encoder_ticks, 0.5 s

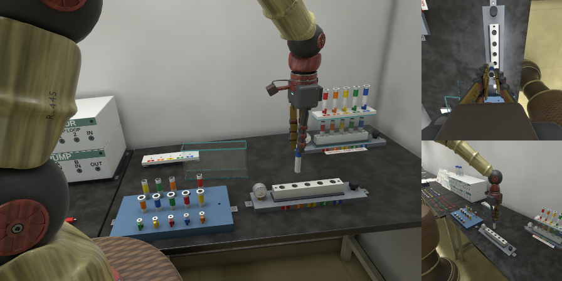R joints 65 27 25 76 1 51 41, 317 -592 981, 1 0 -100, -96 29 -1, 14. Torso joints 254. Base. Camera -278 -142 1352, 86 -28 -43, -35 -93 -9
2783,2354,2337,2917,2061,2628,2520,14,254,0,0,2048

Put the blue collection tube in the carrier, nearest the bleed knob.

2848,2477,2291,2784,2055,2678,2460,7,254,0,0,2048
